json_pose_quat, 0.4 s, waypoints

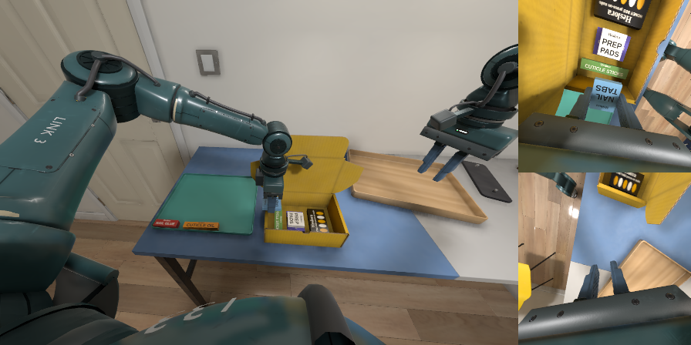R 515 -269 248, 0 0 -100, 73 68 0, 22. L 442 85 107, -1 0 -100, -97 -23 1, 44. Base. Head 17 40. Camera 111 24 502, 73 22 -64, 28 -96 0
{"right": {"position": [0.515, -0.269, 0.248], "rotation": [0.003, 0.399, 0.917, 0.000], "gripper": 0.022}, "left": {"position": [0.442, 0.085, 0.107], "rotation": [0.002, 0.785, -0.620, -0.003], "gripper": 0.044}, "base": [0.000, 0.000, 0.000], "head": [0.289, 0.699]}

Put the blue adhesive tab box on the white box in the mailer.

{"left": {"position": [0.463, 0.009, 0.075], "rotation": [0.004, 0.780, -0.626, 0.001], "gripper": 0.041}, "head": [0.290, 0.698]}
